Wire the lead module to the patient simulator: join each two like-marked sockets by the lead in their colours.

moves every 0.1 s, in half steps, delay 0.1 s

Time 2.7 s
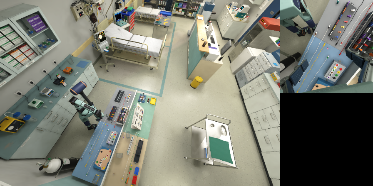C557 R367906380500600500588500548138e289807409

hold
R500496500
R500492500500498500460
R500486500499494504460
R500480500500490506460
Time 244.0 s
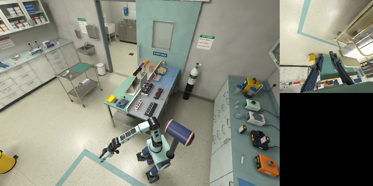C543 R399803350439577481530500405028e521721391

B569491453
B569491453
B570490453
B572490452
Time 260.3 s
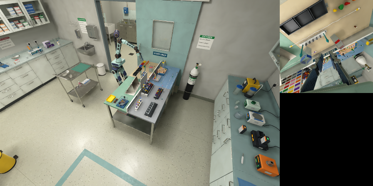C543 R513816844545588484562482576028e403726876

R533540557529520509500
R535540558529520509500
R535540556529522509500
R533540557529522509500
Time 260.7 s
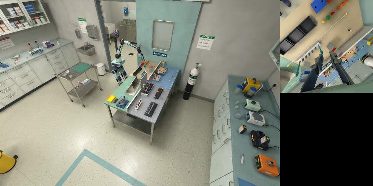C543 R521825856536593498576472559028e415731873

R533540557529520509500
R533540557527520509500
R533540557529522509500
R533540557529522507500
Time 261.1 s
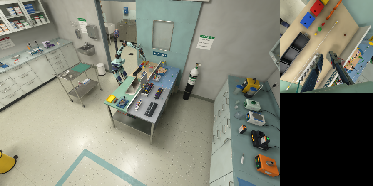C543 R528834869530595513586468539028e426738871

R535540558529520507500
R535542560529520509500
R533540555527522509500
R533540555529522509500
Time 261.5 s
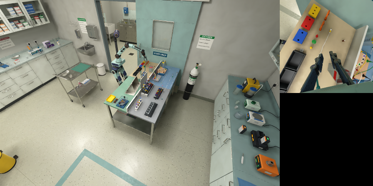C543 R534842880527593527592468520028e434745869

R535538556529522509500
R535540558527522509500
R535540560529522507500
R535538558529522507500
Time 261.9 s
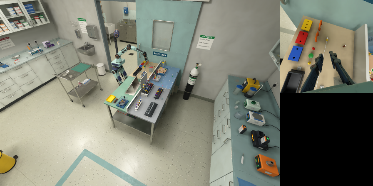C543 R542851893525587542596473497028e443755868

R535538554529522509500
R535540558529522509500
R533542555527522509500
R529542551527520507500
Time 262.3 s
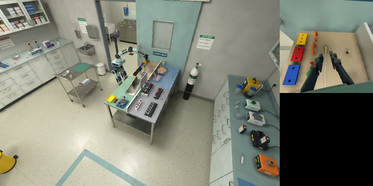C543 R549859906527578556596483476028e450767867

R524544540526520506500
R519546530524518506500
R512542519520514504500
R507536511514510503500
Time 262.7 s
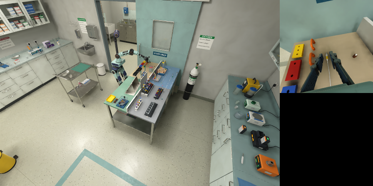C543 R555870916532567567591497459028e456781864

R502526502508506503500
R500516502
hold
hold
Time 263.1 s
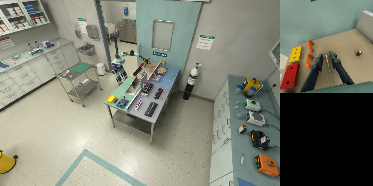C543 R556875916534564569590501456028e457784863

hold
hold
R500510502500500500490
R499520506
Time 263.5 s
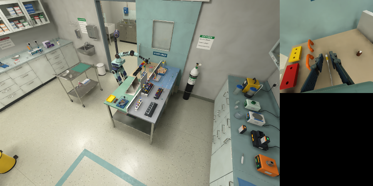C543 R555876916534564569590500456027e457785863

R499530508
R499538510
R499538508
R502532504
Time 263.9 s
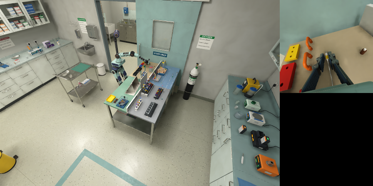C543 R555883918533564569590500456018e459790863

R500522500
R500516500
hold
hold
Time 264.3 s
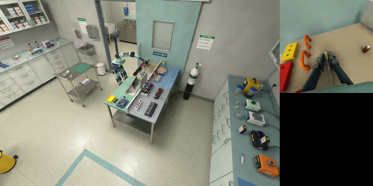C543 R555886919534564569590500456018e459792863

R500508500500500500491
R500508500498500500491
R500508498498500500484
hold
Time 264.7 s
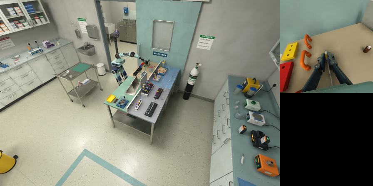C543 R555886919534564569590500456010e459792863

hold
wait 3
R502504496
R502496496
R502482496
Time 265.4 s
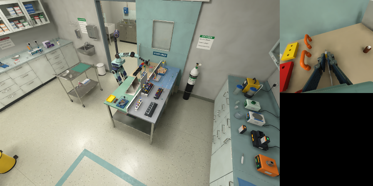C543 R555886919533564569590500456010e459792863

R500466498
R496450496
R495434491498500498500
R491422487496500496500
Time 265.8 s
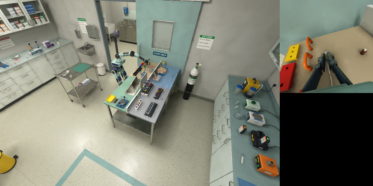C543 R555877918534564569590499456010e456783863

R490412483495502491500e465426485
R486410475491502489500
R481406470487502485500
R479410468486504481500
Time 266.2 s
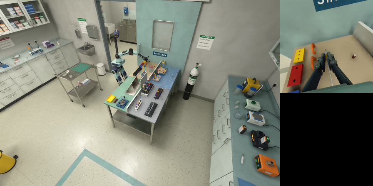C543 R553861914539565565589492455010e450770860

R477410466484506478500
R476412462482506476500
R474412459478504474500
R472414455479504472500
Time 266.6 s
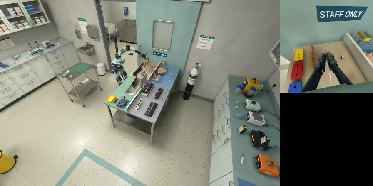C543 R548841906553565555584472453010e435751859

R470414455479506472500
R470416453481506472500
R472416451481506472500
R471416449479506472500
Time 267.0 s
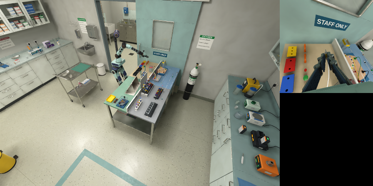C543 R541820895571558540571444457010e412736855

R469416449479506472500
R471418447481506472500
R471418443481504472500
R469416441479504472500
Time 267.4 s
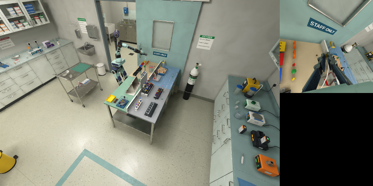C543 R534801883584548527555424465010e394733847

R469416441479506472500
R469416441481506470500e427528443
R470414437481506470500e429534443
R470416437481506470500e434536450
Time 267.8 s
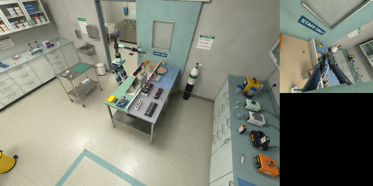C543 R527783870593532517535410476010e377738836

R470420437481506472500e440534458
R468420437482506474500e441534462
R468422435484504476500
R470422435486504479500
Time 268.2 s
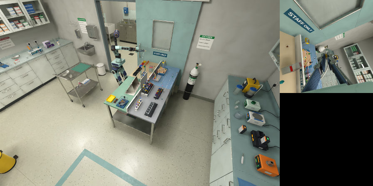C543 R521767857598517509518402487010e367742830

R472424435488504483500
R470422437489504487500
R470424437491502489500
R472424437495502491500
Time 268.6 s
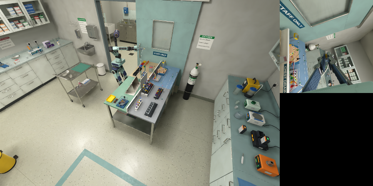C543 R514750843600505506505400497010e357746829

R474422437497502494500
R477418450
R480412458
R487410469
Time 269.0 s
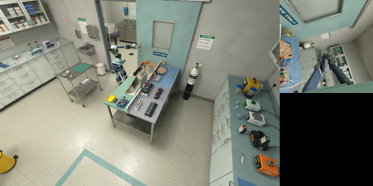C543 R507730829600501505501400500010e351739839

R492404477
R497400488
R503396494
R512398497
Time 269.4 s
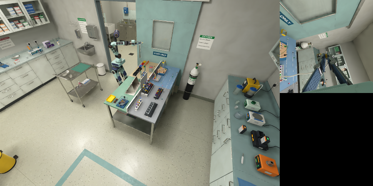C543 R506709825600501505501400500010e357730852

R522402498
R528412497
R530420497
R528436497
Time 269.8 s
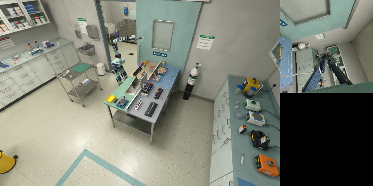C543 R510691824600501505501400500010e368726857

R526450496
R520468496
R514482497
R506490499
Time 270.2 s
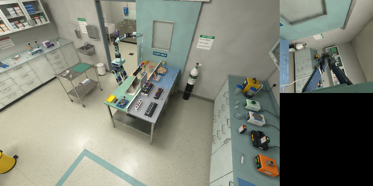C543 R516680824600501505501400500010e381726856

hold
hold
hold
hold
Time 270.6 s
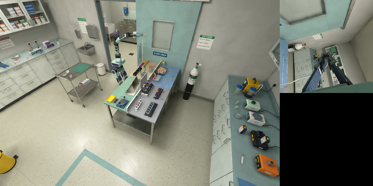C543 R516678824600500505500400500010e382727856

B497499499
B488496496
B475492491
B462488485
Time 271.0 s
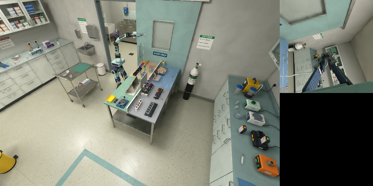C543 R513679823600500504500400500010e376727856

B452485481
B446483479
B443482479
B446482479
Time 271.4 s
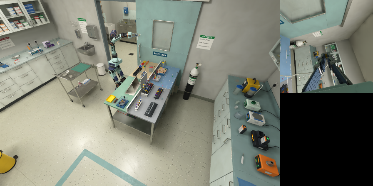C543 R486679818600500498500400500010e350727859

B451484481
B461488485
B473492489
B486495494
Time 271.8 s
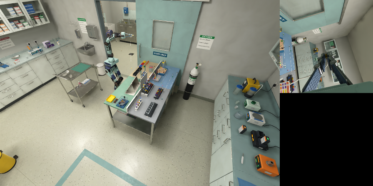C543 R462678815600500493500400500010e333727862

hold
hold
hold
hold
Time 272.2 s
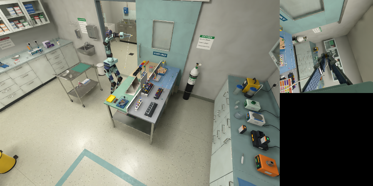C543 R459679814600500492500400500010e329727863

hold
hold
hold
hold
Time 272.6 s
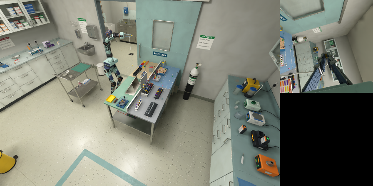C543 R458679814600500492500400500010e329727863

B502499497
B506497491
B510495485
B513493479
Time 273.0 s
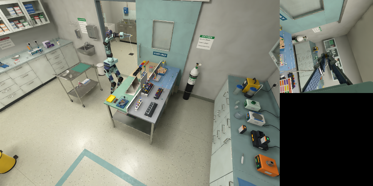C543 R458678810600500490500400500010e329727861

B517491473
B521488467
B524486461
B527484456
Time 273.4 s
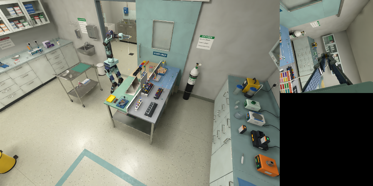C543 R453678790598500481500400500010e330727851

B530482451
B533481446
B536479441
B539477437
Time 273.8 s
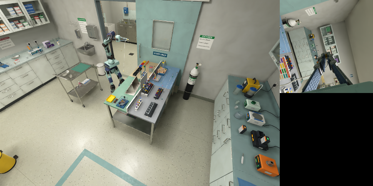C543 R441679757594500467500400500010e329727835

B542475432
B544473429
B545472425
B546471423
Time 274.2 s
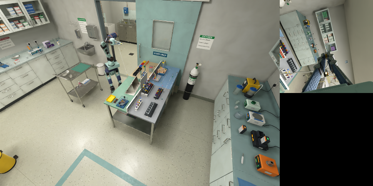C543 R421679720587500450500400500010e325727820

B547471422
B549469419
B550468417
B551468416
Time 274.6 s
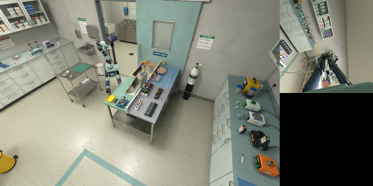C543 R384679679572500431500400500010e315727798

B551469416
B551468416
B550468417
B550469417
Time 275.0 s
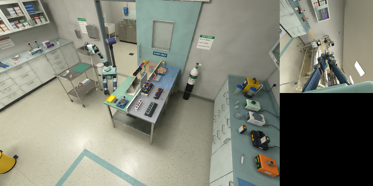C543 R335679645552500415500400500010e298727778

B549470418
B548470421
B548470422
B545472425
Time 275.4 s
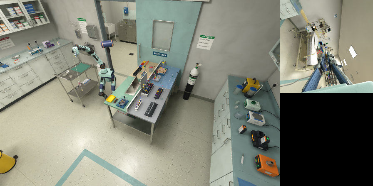C543 R280678626529500404500400500010e278727764

B543473428
B542474430
B541476434
B538478438
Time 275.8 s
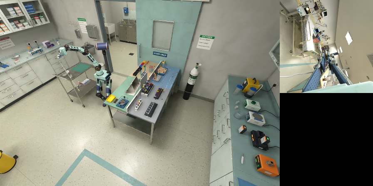C543 R228678621507500400500400500010e257727756

B534480444
B532481448
B529483453
B526485458
